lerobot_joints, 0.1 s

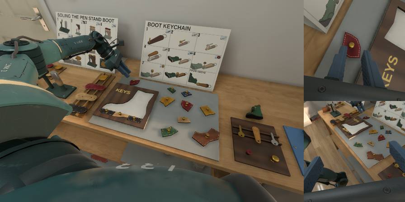R joints 71 108 -54 126 -15 63 -67, 301 -248 373, 20 91 -36, 98 -20 3, 110. L joints 74 65 -88 55 -51 69 -84, 534 467 76, 28 -52 -81, -88 -47 0, 25. Torso joints 396. Base. Head 32 47. Camera 97 42 503, 58 36 -73, 53 -85 0
{"right_j1.pos": 70.8, "right_j2.pos": 107.9, "right_j3.pos": -54.1, "right_j4.pos": 126.5, "right_j5.pos": -14.9, "right_j6.pos": 63.3, "right_j7.pos": -67.5, "right_grip.pos": 100, "left_j1.pos": 74.4, "left_j2.pos": 65.3, "left_j3.pos": -87.6, "left_j4.pos": 55.0, "left_j5.pos": -51.3, "left_j6.pos": 69.0, "left_j7.pos": -83.9, "left_grip.pos": 23, "t1.pos": 396.0, "forward.pos": 0.0, "left.pos": 0.0, "turn_left.pos": 0.0, "pan.pos": 32.1, "tilt.pos": 47.2}

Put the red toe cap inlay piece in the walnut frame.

{"right_j1.pos": 70.8, "right_j2.pos": 107.9, "right_j3.pos": -54.1, "right_j4.pos": 126.5, "right_j5.pos": -14.9, "right_j6.pos": 63.3, "right_j7.pos": -67.5, "right_grip.pos": 100, "left_j1.pos": 73.7, "left_j2.pos": 64.5, "left_j3.pos": -87.4, "left_j4.pos": 53.5, "left_j5.pos": -51.0, "left_j6.pos": 69.0, "left_j7.pos": -84.8, "left_grip.pos": 23, "t1.pos": 396.0, "forward.pos": -0.1, "left.pos": 0.0, "turn_left.pos": 0.0, "pan.pos": 32.1, "tilt.pos": 47.1}
